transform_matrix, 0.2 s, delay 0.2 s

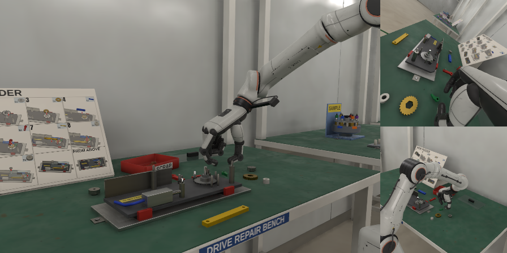R 570 317 26, 0 1 -100, -5 100 1, 18, tips 24 39 155, 24 95 156, 9 62 105, -14 57 94, -30 55 84. Camera -282 726 259, 94 -33 -12, -33 -94 0
matrix: -0.998 -0.055 -0.001 0.570 -0.055 0.998 0.007 0.317 0.001 0.007 -1.000 0.026; gripper: 0.018; thumb: 0.024 0.039 0.155; index: 0.024 0.095 0.156; middle: 0.009 0.062 0.105; ring: -0.014 0.057 0.094; little: -0.030 0.055 0.084

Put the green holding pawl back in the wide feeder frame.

matrix: -0.999 -0.040 -0.004 0.561 -0.040 0.999 0.005 0.318 0.004 0.006 -1.000 0.001; gripper: 0.011; thumb: 0.024 0.044 0.155; index: 0.024 0.089 0.157; middle: 0.008 0.062 0.105
